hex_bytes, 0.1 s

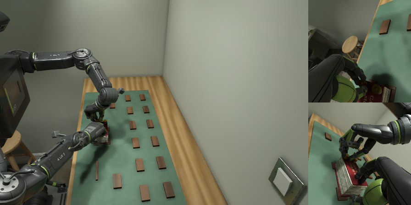R -222 704 790, 15 89 44, 28 -46 84, 34, tips 15 22 124, 24 71 125, 6 71 126, -10 40 66, -21 39 59. L -244 691 893, 0 100 -1, 83 0 -56, 8, tips 16 -36 124, 24 -59 125, 6 -57 124, -10 -43 56, -22 -42 51. Base. Camera 1587, 3 53 84, 100 -6 0

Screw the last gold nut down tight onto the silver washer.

800800800800800800A88800800800800800800800800800800800800800800800800800800800800800E2F8018318087FF7D68018007E5801800800800800800800800800800
